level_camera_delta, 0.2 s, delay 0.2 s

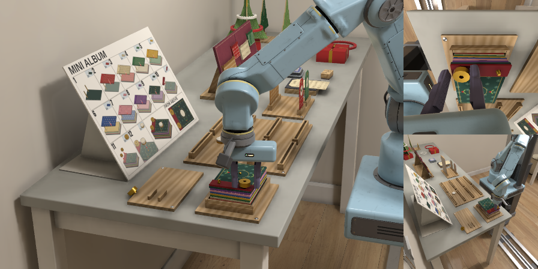R 62 617 1254, 0 100 -1, -99 0 12, 33. Camera 683, -1 38 93, 100 2 0

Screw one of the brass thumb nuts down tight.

R504500488500400500500
